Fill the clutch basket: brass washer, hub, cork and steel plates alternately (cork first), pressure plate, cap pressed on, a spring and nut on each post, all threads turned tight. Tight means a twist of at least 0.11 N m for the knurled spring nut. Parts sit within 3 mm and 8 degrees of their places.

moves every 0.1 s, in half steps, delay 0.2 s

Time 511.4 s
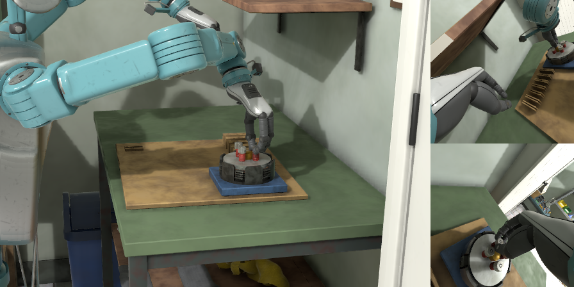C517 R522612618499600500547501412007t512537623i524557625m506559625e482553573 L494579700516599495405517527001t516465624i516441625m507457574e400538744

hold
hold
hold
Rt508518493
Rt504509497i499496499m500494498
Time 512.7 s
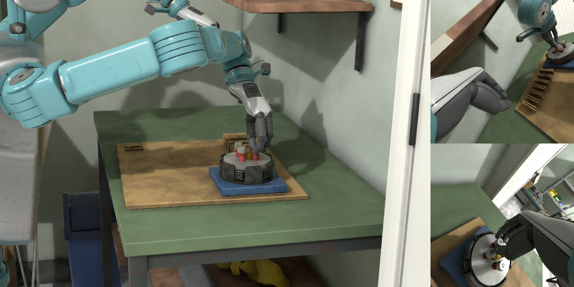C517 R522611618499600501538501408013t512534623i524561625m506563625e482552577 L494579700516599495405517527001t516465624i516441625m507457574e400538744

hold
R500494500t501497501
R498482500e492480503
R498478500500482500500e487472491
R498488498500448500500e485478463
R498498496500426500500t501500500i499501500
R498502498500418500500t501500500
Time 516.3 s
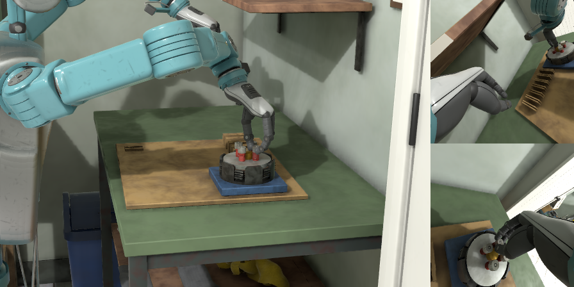C517 R522611618500600500566501425008t512536623i524556625m507560626e480551570 L495579700516599495405517527001t516465624i516441625m507457574e400537744

R500500500500524500500t508519493
Rm499488494
Rt509518493m499487494
hold
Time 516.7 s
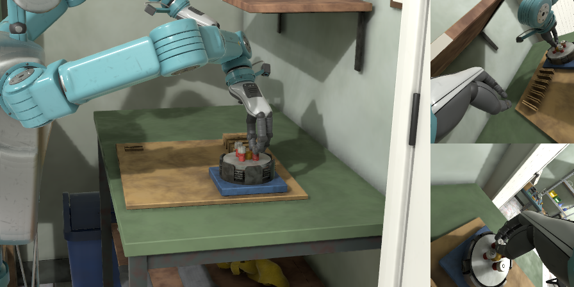C517 R522611618500600500538500408007t511536623i524556625m507560626e482552577 L495579700516599495405517527001t516465624i516441625m507457574e400538744

Rt505510497i499496498m500494497
Rt499500500i500501500m500500501
Rt500499500m500501500
Rt500498500i500502500m500501500
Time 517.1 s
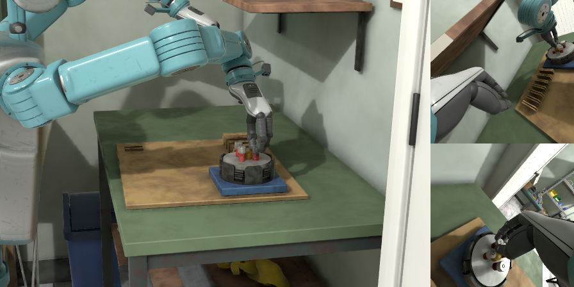C517 R523611618500600500538500408008t511536623i524556625m506560625e482552577 L495579700516599495405517527001t516465624i516441625m507457574e400538744

Rt501498500i500502500m500502499
hold
hold
hold
R498492500
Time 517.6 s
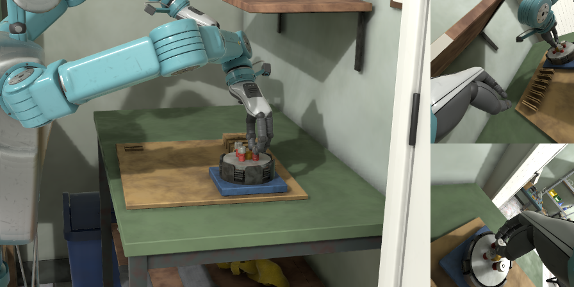C517 R522611618500600500538500408013t510534623i524560625m506563625e482552577 L494579700516599495405517527001t516465624i516441625m507457574e400538744

R498480500t501498500i499500500
R498478500500482500500t501500500
R498488500500448500500
R498498498500424500500t501500500i500501500e485492441
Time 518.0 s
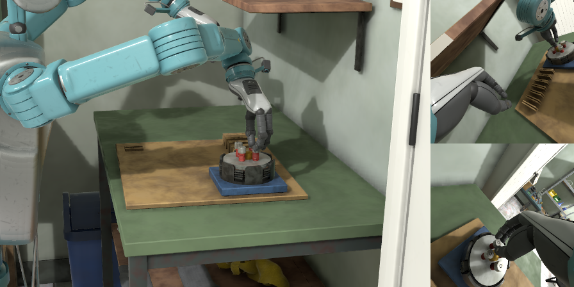C517 R522609618499600500539500408014t511533623i524560625m506563625e482551577 L495579700516599495405517527001t516465624i516441625m507457574e400538744

R498500498500418500500t502499501i500502500m500499500
R498500500500416500500t503498501
R500500498502416500500e478516424
R500504498502436500500
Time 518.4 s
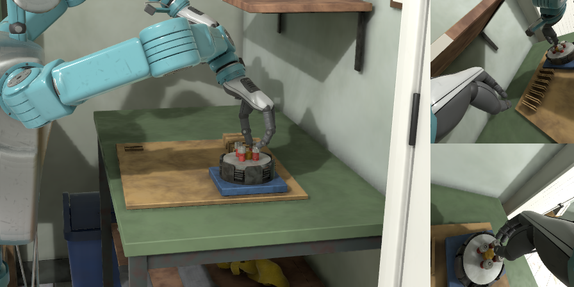C517 R522608618500600499582500442015t513532624i523561625m506563625e479550566 L494579700516599495405517527001t516465624i516441625m507457574e400538744

R500512500500468500500
R502516502
R502514500
R500510498
